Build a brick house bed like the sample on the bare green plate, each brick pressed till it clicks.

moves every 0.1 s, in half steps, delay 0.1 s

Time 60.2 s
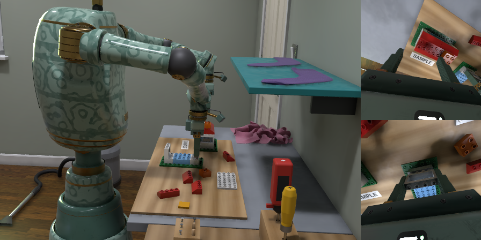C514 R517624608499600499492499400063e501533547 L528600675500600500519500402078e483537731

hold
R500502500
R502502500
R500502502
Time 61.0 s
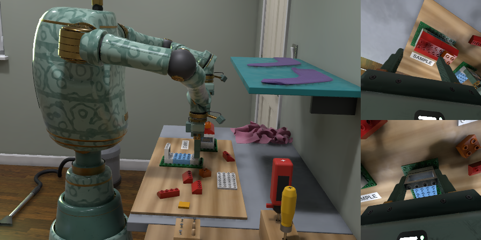C514 R517626608500600500492499400063e501534547 L528600675500600500519500402078e483537731

R496500496
R500500496
R504500496
R506500498
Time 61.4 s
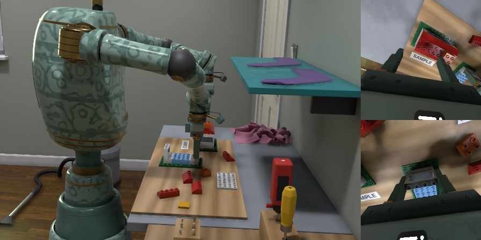C514 R517626608499600500492500400063e501534547 L528600675500600500519500402078e483537731

R504500502
R500500502
R498500502
R496504500
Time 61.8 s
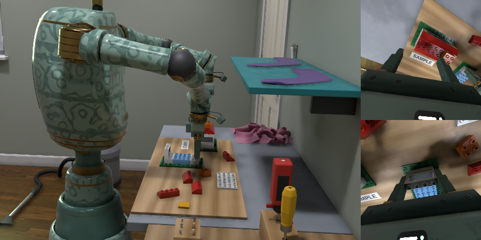C514 R517626607499600499492499400063e501534547 L528600675500600500518500402078e483537731

R496508500
R496510500
R496512500
R496514500
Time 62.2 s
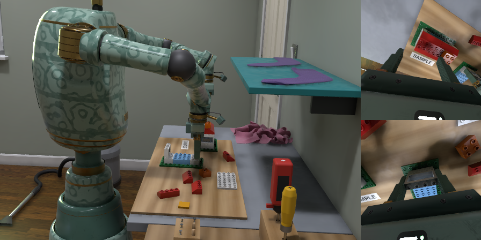C514 R517627607500600499492499400063e501534547 L528600675500600500519500402078e483537731

R496516498
hold
hold
R498508498
R498502500500500502511
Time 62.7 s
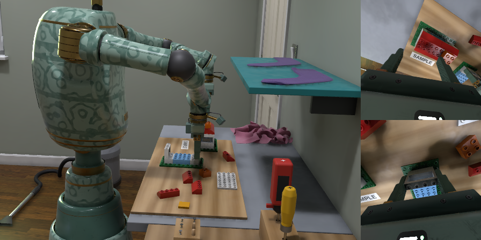C514 R517627607500600500492500400063e501535547 L528600675500600500519500402078e483537731

R498500500
hold
hold
R500496500
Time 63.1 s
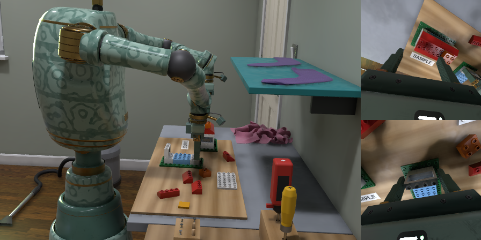C514 R517627607499600500492500400074e501535547 L528600675500600500519500402078e483537731

R500484500
R500468496
R497444486
R494430470500500498472
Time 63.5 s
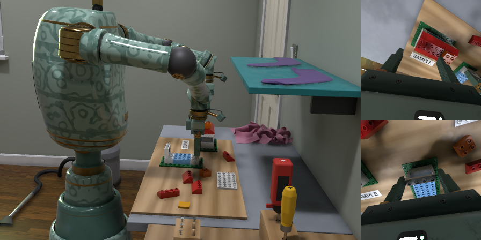C514 R517622607499600500492500400074e501532546 L528600675500600500519500402078e483537731

R490452436
R486482407500502500500
R484500393
R483508391
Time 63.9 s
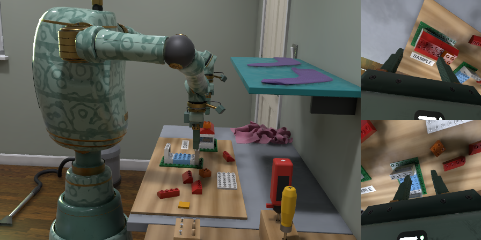C514 R516613594500600500492500400046e499523532 L528600675500600500519500402078e483537731

R484514393
R484518395498502500500
R486520395
R486522395
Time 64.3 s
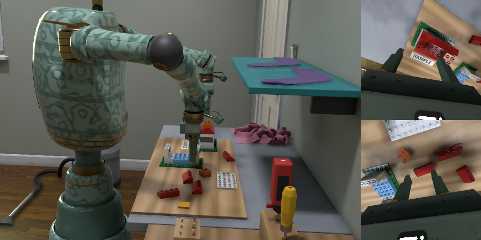C514 R512617568500600500491500400046e491522513 L528600675500600500519500402078e483537731

R484522395e437514424
R484520395e434520430
R484520395500502500500e428520434
R484522395e426522442
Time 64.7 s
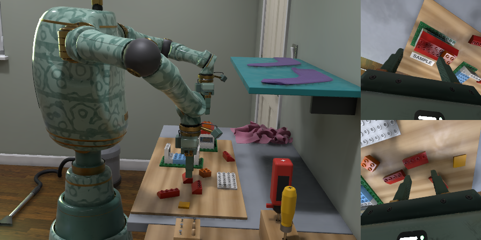C514 R509621547500600500491500400046e478524496 L528600675500600500519500402078e483537731

R486524399498502500500
R489524411
R490520436
R494516460
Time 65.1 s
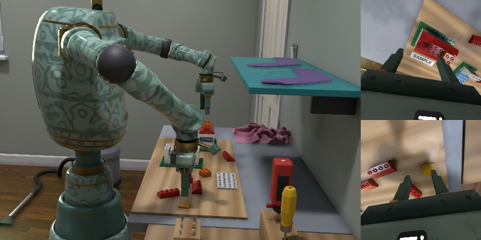C514 R506626526500600500489500401046e464527486 L528600675500600500519500402078e483537731

R497508480
hold
hold
hold
hold
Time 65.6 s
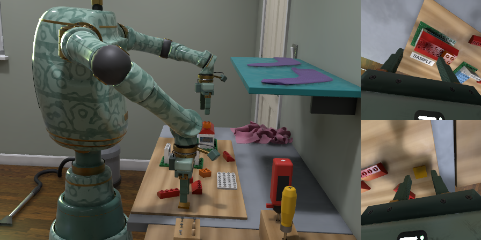C514 R505628520500600500489500401046e461528485 L528600675500600500519500402078e483537731

R500512502
R500524502
R500528500500498500500
R500526500
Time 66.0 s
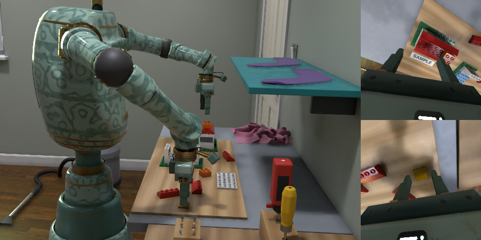C514 R505631520500600500489500401046e462529485 L528600675500600500519500402078e483537731

R500520500
R498512500
R500504500
hold
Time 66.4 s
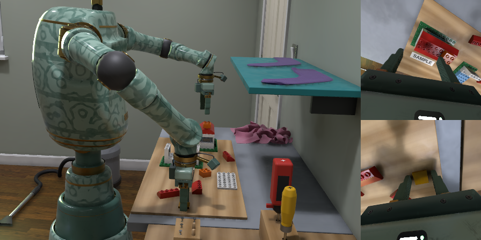C514 R505635520500600500490500400046e463531486 L528600675500600500518500402078e483537731

L500500500
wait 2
R500500500
R500496500
R500494500
hold
